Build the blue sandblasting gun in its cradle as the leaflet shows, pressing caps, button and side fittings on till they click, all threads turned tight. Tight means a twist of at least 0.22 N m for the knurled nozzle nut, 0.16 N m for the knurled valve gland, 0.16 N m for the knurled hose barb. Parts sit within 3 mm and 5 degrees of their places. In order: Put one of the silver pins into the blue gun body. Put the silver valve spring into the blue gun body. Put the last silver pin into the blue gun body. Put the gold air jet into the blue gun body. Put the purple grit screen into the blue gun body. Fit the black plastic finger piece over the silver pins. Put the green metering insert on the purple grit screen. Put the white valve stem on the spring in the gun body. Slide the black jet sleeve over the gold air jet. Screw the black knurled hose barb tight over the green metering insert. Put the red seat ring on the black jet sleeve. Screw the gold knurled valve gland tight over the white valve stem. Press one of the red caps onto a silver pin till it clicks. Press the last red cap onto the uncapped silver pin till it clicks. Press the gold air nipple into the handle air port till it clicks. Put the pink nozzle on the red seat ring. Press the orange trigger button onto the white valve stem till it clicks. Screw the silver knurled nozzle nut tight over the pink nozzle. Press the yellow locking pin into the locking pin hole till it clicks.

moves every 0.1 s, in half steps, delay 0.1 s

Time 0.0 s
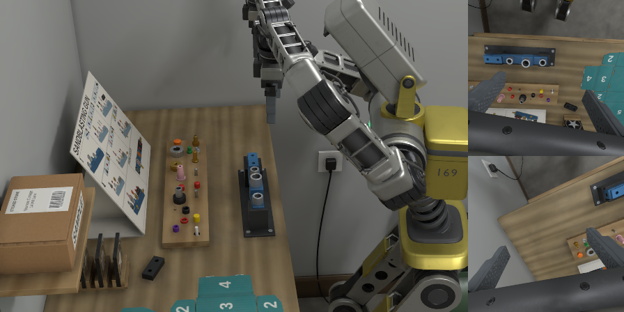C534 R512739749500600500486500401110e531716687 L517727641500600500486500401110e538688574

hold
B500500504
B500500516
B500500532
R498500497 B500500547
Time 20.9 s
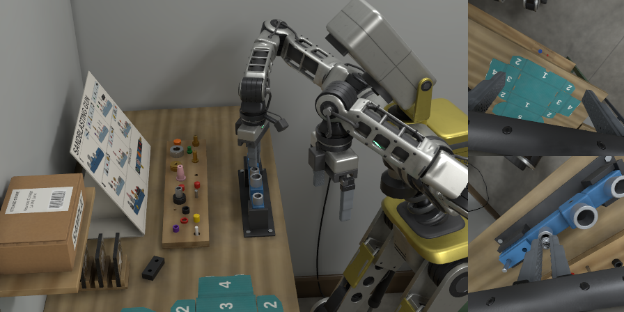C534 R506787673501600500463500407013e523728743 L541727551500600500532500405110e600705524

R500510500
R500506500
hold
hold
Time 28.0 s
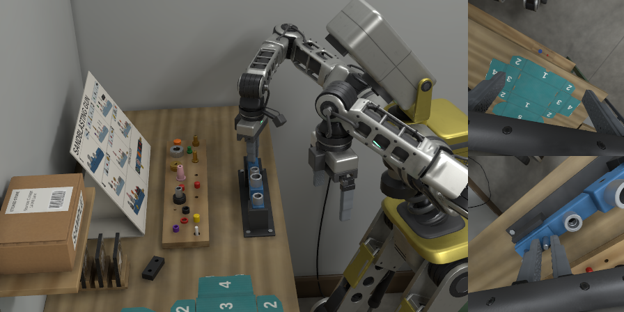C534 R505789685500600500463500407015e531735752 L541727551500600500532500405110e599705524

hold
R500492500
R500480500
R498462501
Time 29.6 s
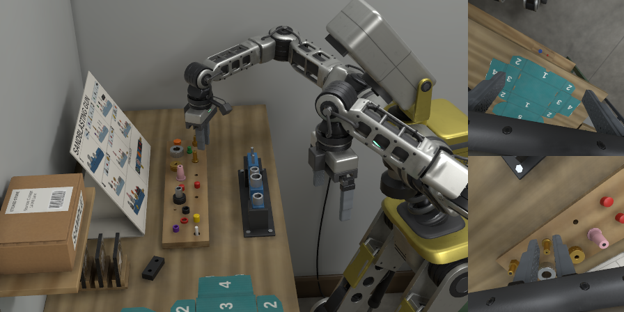C534 R468794709501600500463500407021e527736749 L541727551500600500532500405110e599705524

R475514516
R490506506
hold
hold
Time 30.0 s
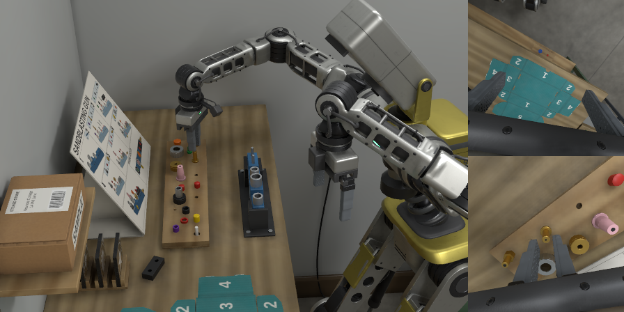C534 R464796711500600500463500407021e526736748 L541727551500600500532500405110e599705524

hold
R500514500
R500528500
R501526502
R501516502
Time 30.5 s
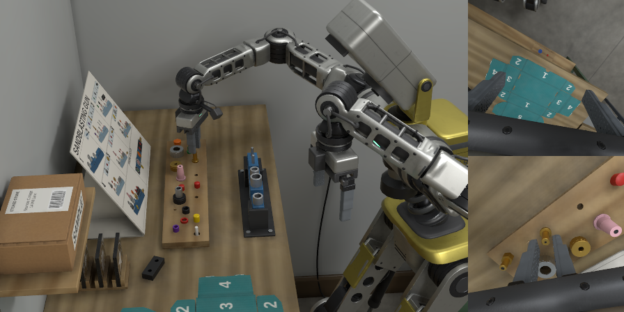C534 R464800711500600500463500407021e526737748 L541727551500600500532500405110e599705524

hold
R502502499500500500488
hold
hold
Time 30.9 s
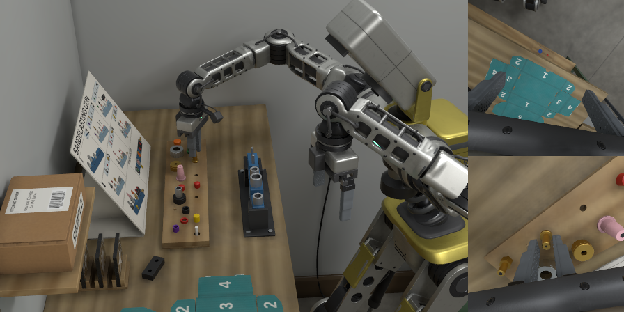C534 R465801711500600500463500407015e526738748 L541727551500600500532500405110e599705524

hold
R500498500
R500490500500500500497
R499480498
R505466492
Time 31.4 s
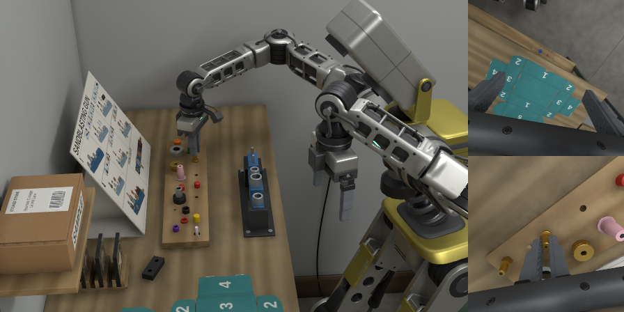C534 R465801711500600500463500407011e526737748 L541727551500600500532500405110e599705524

R511452484
R525448468e506482501
R538452452e504480500
R552462433
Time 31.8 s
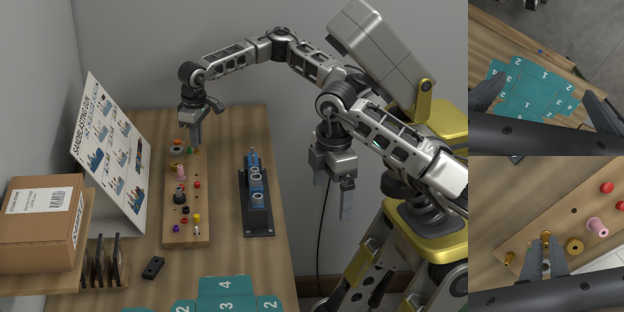C534 R467792708500600500463500407011e527735749 L541727551500600500532500405110e599705524

R561470421
R569472411
R573472406
R573474406e477470472
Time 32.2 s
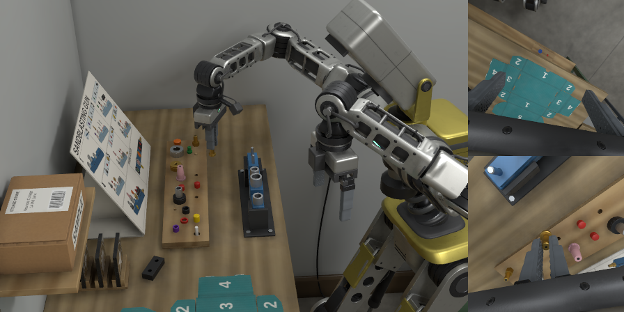C534 R480784692500600500463500407011e526732747 L541727551500600500532500405110e599705524

R571476410e475462464
R567476412e472460456
R564476414e471460450
R559480422
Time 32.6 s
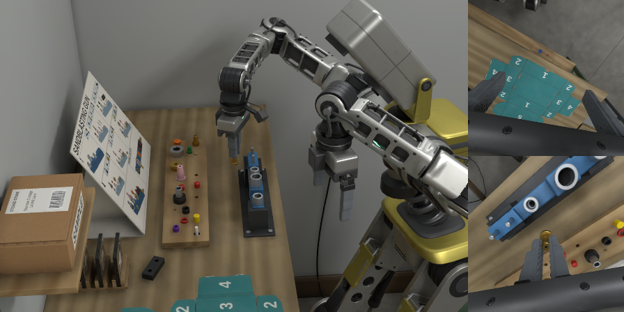C534 R497778670500600501463500407011e519722737 L541727551500600500532500405110e599705524

R551482435
R534488457
R520492475
R507498488
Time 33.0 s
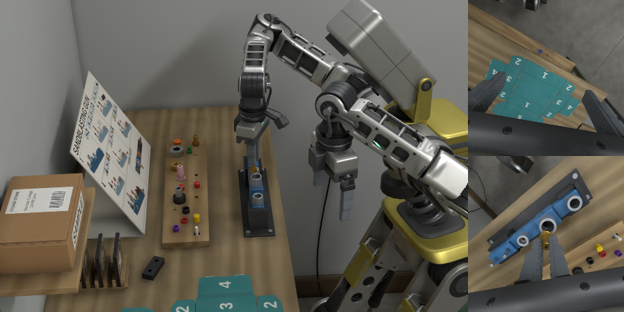C534 R506775658500600500463500407011e516718729 L541727551500600500532500405110e599705524

hold
R500500500
hold
hold
R500506500
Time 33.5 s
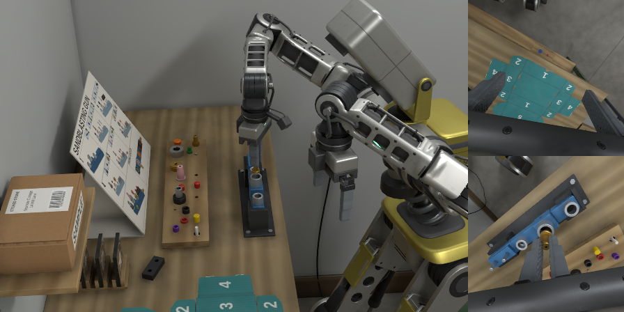C534 R507775658500600500463500407011e515718729 L541727551500600500532500405110e599705524

R500512500
R500516500
R500514500
R500512500
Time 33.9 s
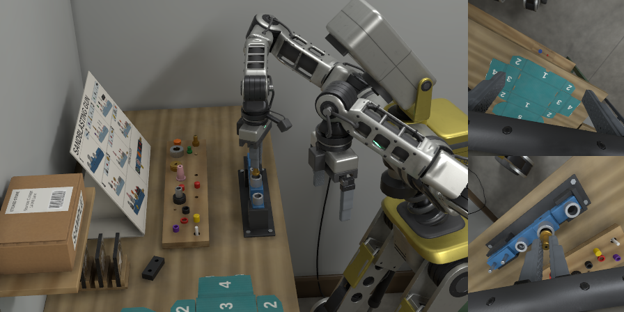C534 R507778658500600500463500407011e515719729 L541727551500600500532500405110e600705524

R500510500
hold
R500502500
hold
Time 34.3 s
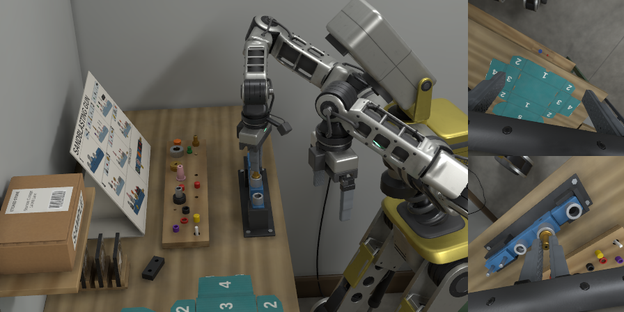C534 R507779658500600500463500407011e515719729 L541727551500600500532500405110e600705524

hold
R500510500
R500520500
R500524500e499502498
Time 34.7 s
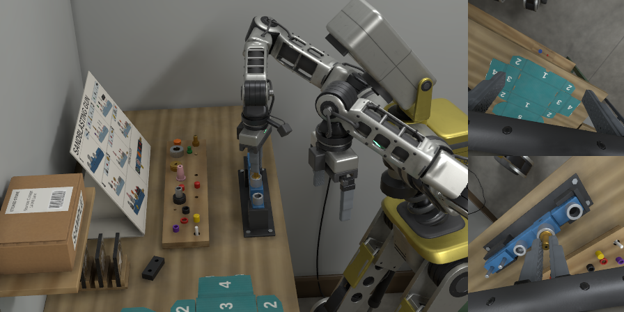C534 R507781658500600500463500407011e514720729 L541727551500600500532500405110e600705524

R500522500
R500516500
R500510500500500500507
hold
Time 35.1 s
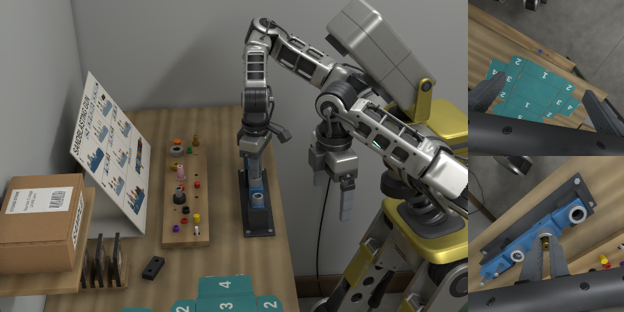C534 R507785658500600500463500407016e514721729 L541727551500600500532500405110e599705524

hold
hold
R500498500
R500490500
R499478498
